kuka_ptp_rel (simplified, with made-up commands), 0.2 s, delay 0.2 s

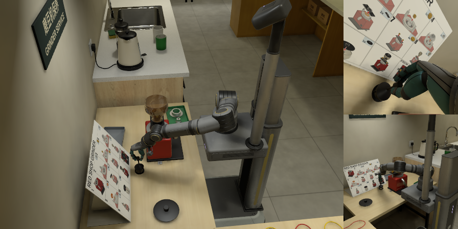R joints 99 -70 108 105 70 32 7, 523 149 94, 0 0 -100, 92 -39 0, 15, tips 13 24 105, 20 51 106, 6 53 105. Torso joints 507. Base. Camera 433 1270 1252, -6 -78 -62, -100 8 -1

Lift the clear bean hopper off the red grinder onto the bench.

PTP_REL {A1 -0.06, A2 0.15, A3 0.02, A4 0.27, A5 0.12, A6 -0.12, A7 -0.27}
GRIP(35.2)
